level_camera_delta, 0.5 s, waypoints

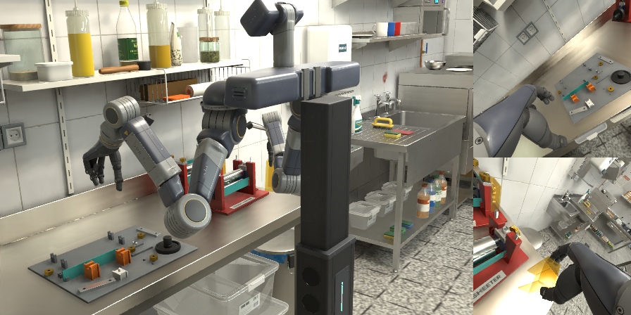R 140 579 2079, -6 100 4, 33 -2 94, 53, tips 15 13 124, 24 80 126, 7 81 125, -10 41 58, -21 40 52. L -360 408 1293, 1 100 0, 75 -1 -66, 78, tips 15 0 124, 23 -93 126, 6 -93 125, -10 -40 66, -22 -39 60. Base. Camera 768, -1 26 97, 100 3 0

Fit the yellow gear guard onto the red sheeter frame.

R493502588502422507485t501522496i499488499m500488498r500501499l500501499 L501500500500500500499t500501500i500500500r500500499l500500500 B500500500
